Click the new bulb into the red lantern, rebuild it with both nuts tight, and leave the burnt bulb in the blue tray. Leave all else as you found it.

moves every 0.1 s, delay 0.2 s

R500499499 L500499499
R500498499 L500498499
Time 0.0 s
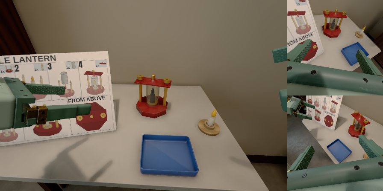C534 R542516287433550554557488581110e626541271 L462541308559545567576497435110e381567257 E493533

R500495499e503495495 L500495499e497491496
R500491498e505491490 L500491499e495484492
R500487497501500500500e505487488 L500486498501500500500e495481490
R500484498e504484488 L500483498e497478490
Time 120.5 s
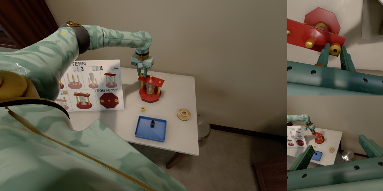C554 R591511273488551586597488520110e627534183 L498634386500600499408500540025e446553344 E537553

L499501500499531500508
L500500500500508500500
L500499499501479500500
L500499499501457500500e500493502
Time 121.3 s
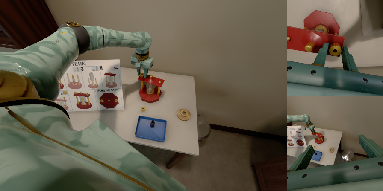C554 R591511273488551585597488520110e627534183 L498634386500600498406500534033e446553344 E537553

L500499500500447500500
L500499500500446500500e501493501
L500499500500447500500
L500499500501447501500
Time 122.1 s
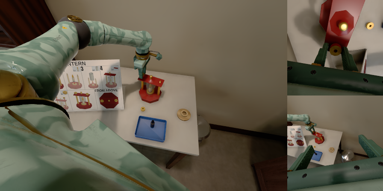C554 R591511273488551585597488520110e627534183 L498634386499600498471498404033e447549345 E537553

hold
L500499500500500500467
hold
hold
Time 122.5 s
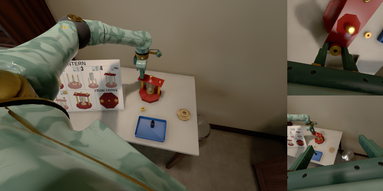C554 R591511273488551585597488520110e627534183 L498634386500600498488498401033e447548345 E537553

hold
L499500500500504500500
L499500500500523500500e500499500
L499500500500543499500
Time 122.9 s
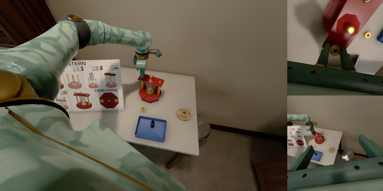C554 R591511273488551585597488520110e627534183 L498634386500600498488498401026e448548345 E537553

L500500500500551499500
L500500500500553499500
L500500500500553499500
L500500500500553500500
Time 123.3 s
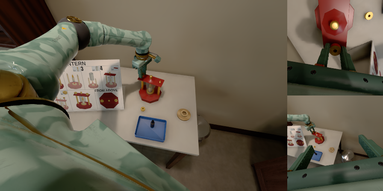C554 R591511273488551585597488520110e627534183 L498634386500600498431499428026e447549345 E537553

L500500500500553500500
L500500500500553499500e498502499
L500500500499553499500
L500500500499553499500
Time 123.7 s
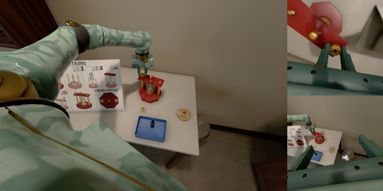C554 R591511273488551585597488520110e627534183 L498634386499600499400499501026e446552344 E537553

L500500500500554499500
L500500500500550499510
L500500500500530499508
L500500500500510500500
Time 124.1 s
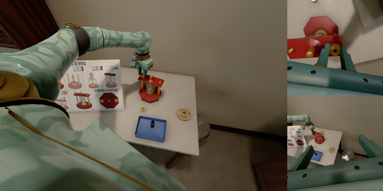C554 R591511273488551585597488520110e627534183 L497634386499600499432501573026e446554344 E537553

hold
L500500500500496500500
L500499500500477500500
L500499499500457500500e501493502
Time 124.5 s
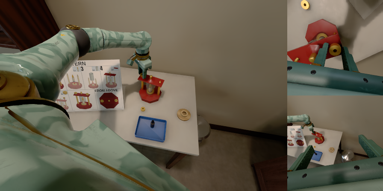C554 R591511273488551585597488520110e627534183 L497634386499600499445501584034e445555344 E537553

L500499499500449500500
L499500500500447500500
L500500500500447500500
L500499500500446501500
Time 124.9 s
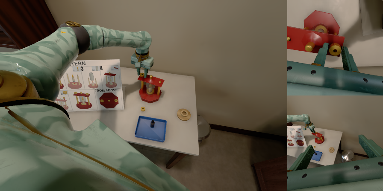C554 R591511273488551585597488520110e627534183 L498634386500600498406500535034e446553344 E537553

L500499500500447501500
L500500500501447500500e502493502
L500499499501447500500
L499499499500447500500
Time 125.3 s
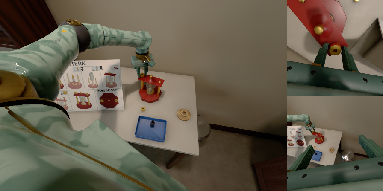C554 R591511273488551585597488520110e627534183 L497634386500600498410499455034e447551344 E537553

L499500500500447500500
L500499500500451501500
L500499500500470501500
L500500500500489500500
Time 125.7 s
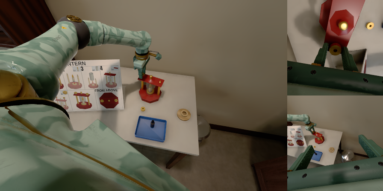C554 R591511273488551585597488520110e627534183 L497634386500600498471498404034e447549345 E537553

hold
L499499499500500500466
hold
L500500500
